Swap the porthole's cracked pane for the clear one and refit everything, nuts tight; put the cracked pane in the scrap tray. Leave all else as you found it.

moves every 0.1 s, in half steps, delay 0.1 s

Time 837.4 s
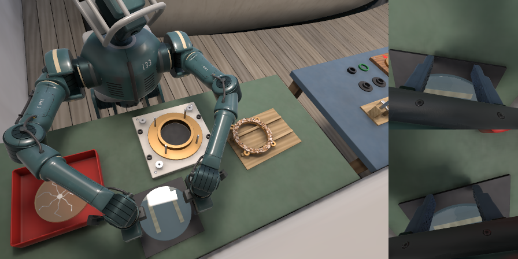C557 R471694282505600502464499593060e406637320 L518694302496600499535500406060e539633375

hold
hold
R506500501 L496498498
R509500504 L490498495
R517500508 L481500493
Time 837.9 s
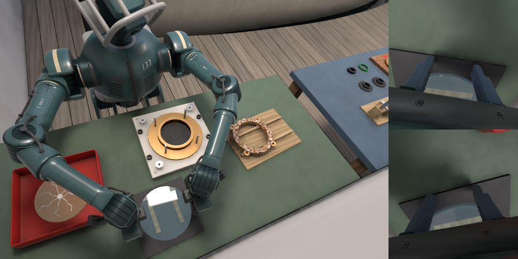C557 R472694282505600502464500593060e406637320 L517694302496600499535500406060e539633375

R520498509 L479500492
R519498507 L479500492
R521498508 L477498493
R521490511 L475492494
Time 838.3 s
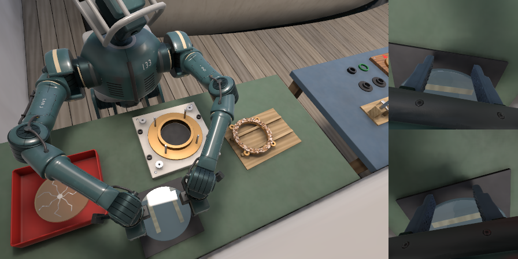C557 R474694282503600502464499593060e408637321 L515694301498600499536500407060e536633373

R521480511 L476482496
R521462511 L476462496
R521446511 L476446496
R521432511 L476432496
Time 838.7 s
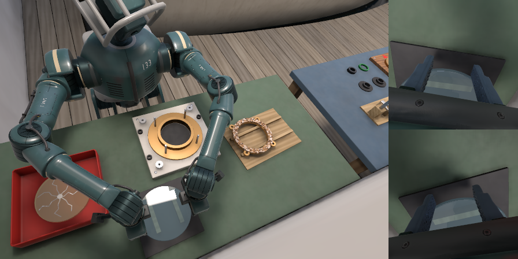C557 R474691282502600502464499593060e409635321 L515691300499600500536500407060e535632373

R521428511 L476428496
R518434514 L474434500
R514448522 L469450507
R501466544 L456468527
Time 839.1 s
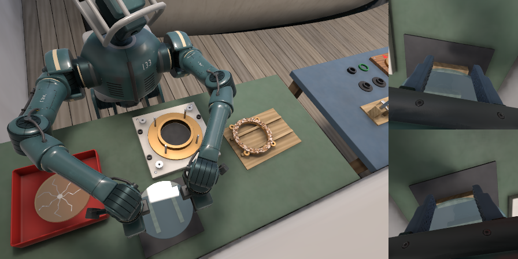C557 R474678283502600501464499593060e410630323 L515678301499600500536500407060e533627374

R489480566 L445482551
R478484586503498493500 L432486573497500507500
R473484597 L428486585498498508500
R469486602503498493500e425476511 L426486589e532458548
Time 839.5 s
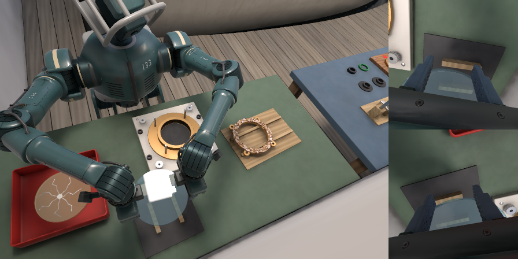C557 R468673292502600501464499593060e400625323 L510674311500600500536500407060e539620380

R469486602503498493500 L426486589
R469486602 L426484589498500508500
R468486600502498492500 L426486589
R470488599502498492500 L427486588498498508500
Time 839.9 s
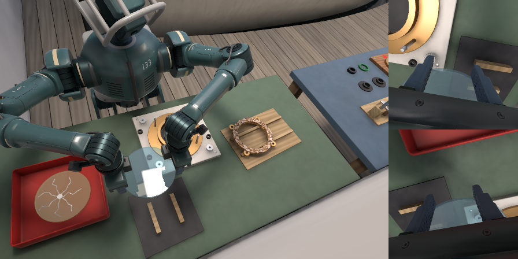C557 R458671311501600501463499593060e385621326 L500672330500600500537500407060e545612390

R472488595 L428486585
R481488575503498493500 L439488564
R493492554 L451492542
R506494532 L465494519
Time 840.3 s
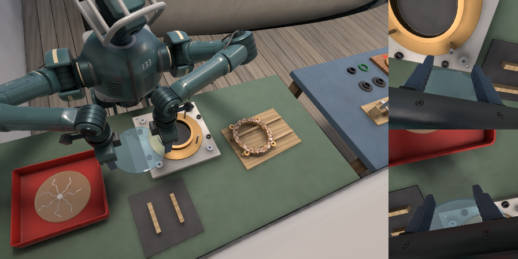C557 R449670328501600501462499592060e374620330 L491670347501600500539499408060e546607396

hold
R518496510
hold
hold
B499503500
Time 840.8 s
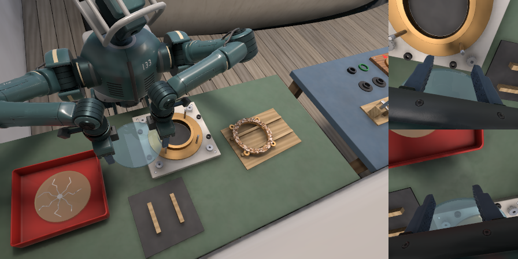C557 R447669331501600502461499592060e372620330 L489670350501600500539500408060e546606397

B497509500
B495516500
B493522500
B492527500
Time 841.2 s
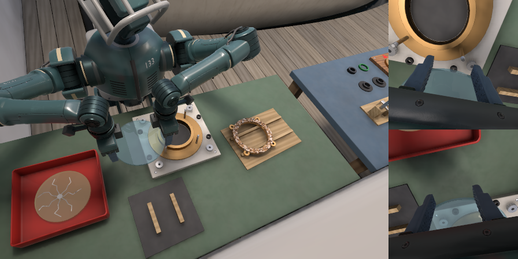C557 R451669334501600502461499592060e375620332 L492670353501600500539500408060e549606400

B491532500
B490535500
B489537501
B489536501
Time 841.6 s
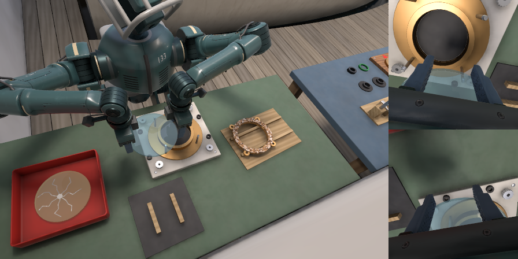C557 R462669343501600502461499592060e385620341 L503670362500600500539500408060e559606408

B490535500
B490533500
B491530500
B492526500
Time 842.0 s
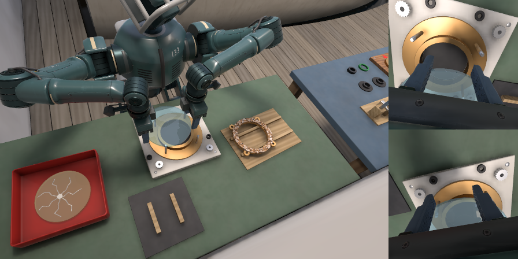C557 R473669352501600502461499592060e397620350 L515670372500600500539500408060e571606418

B494521500
B496515500
B498508500
L477496493
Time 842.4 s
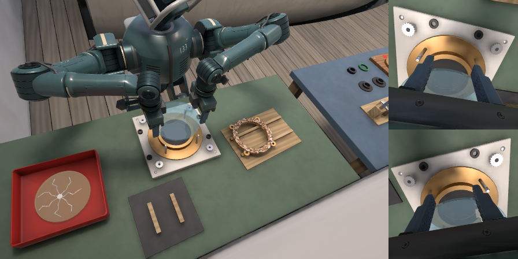C557 R480669358501600502461499592060e404620356 L521670377500600500539500408060e578606424

hold
hold
hold
hold
R520506506 L480504494
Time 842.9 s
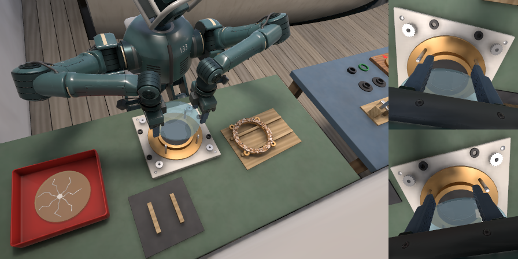C557 R480669358501600502461499592060e405620357 L521670377500600500539500408060e579606424

R520516506 L480516494
R520530506 L480530494
R521540508 L480538494
R520540509 L480540494
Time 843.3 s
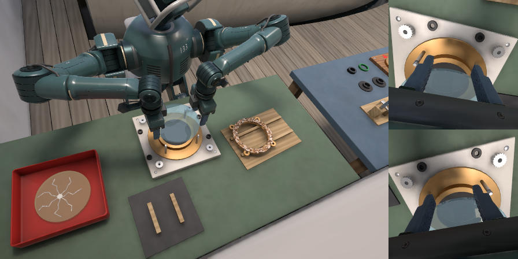C557 R480674358501600502461499592060e405621356 L522674377500600500539500408060e579607423

R519538507 L479538492
R519536507 L477536493
R519540507 L478538495
R519536507 L480536494
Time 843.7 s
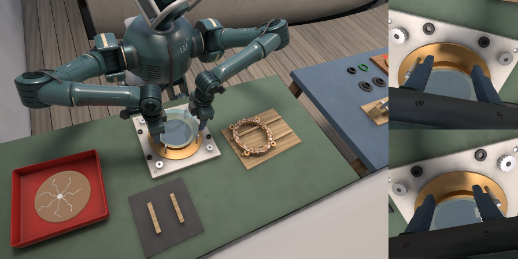C557 R480683358501600502461499592060e405624354 L522683377500600500539500408061e580610421

R519530507 L479530492
R519518507 L479518492
R520508506 L479508492
R520502506 L480502494
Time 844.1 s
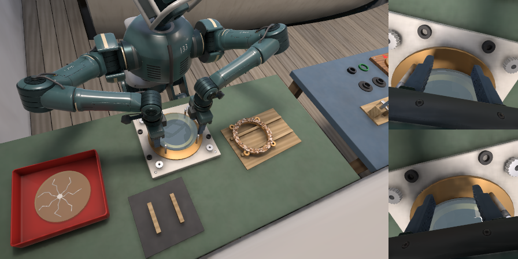C557 R480689358501600502461499592060e405627353 L522689377500600500539500408061e580612419

hold
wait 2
R516498507 L482496494
R510498505 L486496497
R504498502 L493496500
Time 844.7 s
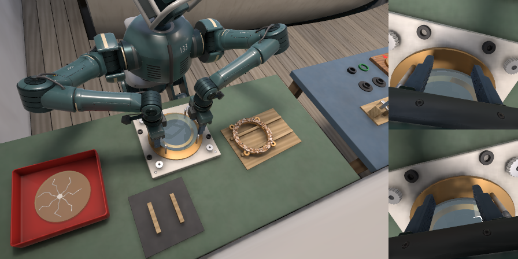C557 R480689358501600502461499592060e405627353 L522689377500600500539500408061e580612419

R496494498 L502494503
R495480496 L505480504
R493464497501500497500 L507462503
R493444497501496497500 L505442497
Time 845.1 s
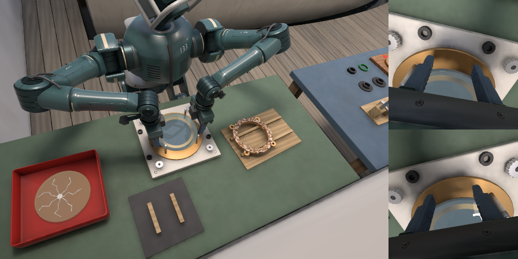C557 R479687357504600502461499592060e403628354 L522688378497600499538500408060e582612421

R492432495500486500500 L504434488500502500500
R484440486500460500500 L509446461500510500500
R474456476498432501500e484498508 L515468434501518497500
R461476468498408501500e474512507 L521488409502522496500
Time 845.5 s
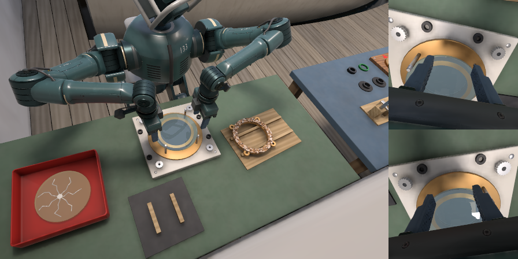C557 R478675356504600503449500586060e401625356 L523676374497600499536500407060e582610423

R455482462498394501500e475516506 L524498398501524494500
R454488460498388501500 L530504408501522494500
R454488460497388502500 L538506432499520494500
R455488462496388500500 L552508482500514496500
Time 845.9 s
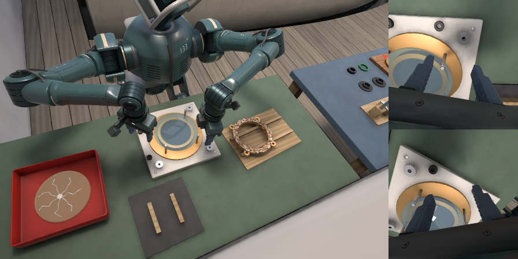C557 R469671349501600504405500532060e395628357 L528674355499600501520501402060e575615413

R455486462497386499500 L570512529
R458486463497388499500 L580512561
R461488463497394499500e478514509 L582512571
R468492471497416499500e480508510 L584512578
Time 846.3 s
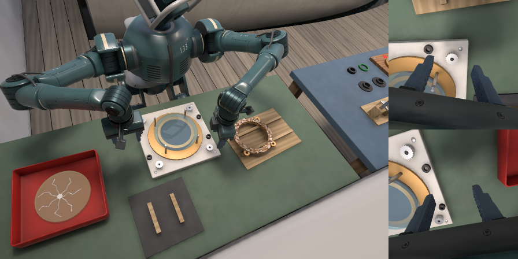C557 R460668341499600501411500455060e390633358 L541676358501600501514501401060e583617419

R478494480499442498500e488502507 L584512578
R489496490500470500500e495502503 L584512578
L584514578
L582514576
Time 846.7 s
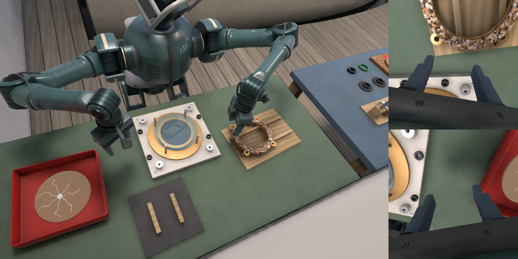C557 R454667336500600500439500421060e388634360 L558679374501600500514500401060e598620437

L578512572e540528591
L562510558e527522573
L540506538
L519504519
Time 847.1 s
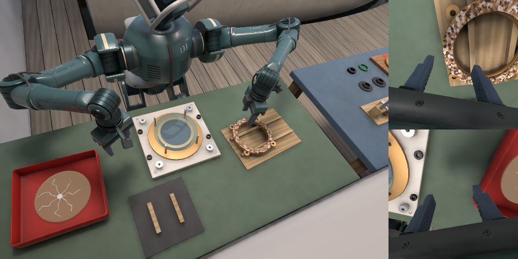C557 R454666336499600500440500420060e388634360 L573681388500600500514500401060e606625455

L506500506
hold
hold
hold
